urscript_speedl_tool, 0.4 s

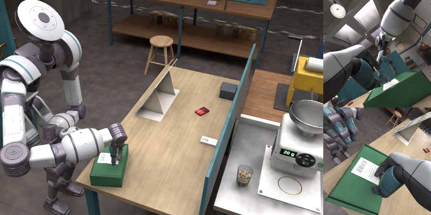R -208 1249 1198, -9 97 -22, 11 23 97, 32, tips 22 33 153, 30 86 155, 6 84 155. L -359 1208 1267, 84 47 -26, -45 88 13, 31, tips 21 -31 153, 30 -82 154, 6 -83 154. Base. Camera 2135, 2 60 80, 100 -3 0

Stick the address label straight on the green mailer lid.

speedl(in_tool([0.061, -0.001, 0.004, 0.00, 0.00, 0.00]), a=5) # right
rq_move(179) # right
set_thumb([0.000, 0.000, 0.000]) # right
set_index([0.000, -0.009, -0.003]) # right
set_middle([0.000, 0.000, 0.000]) # right
speedl(in_tool([-0.091, -0.030, -0.123, 0.00, 0.00, 0.00]), a=5) # left
rq_move(123) # left
set_thumb([0.000, 0.028, 0.000]) # left
set_index([0.000, -0.031, 0.000]) # left
set_middle([0.000, -0.031, 0.000]) # left
set_base([0.000, 0.000, 0.000])
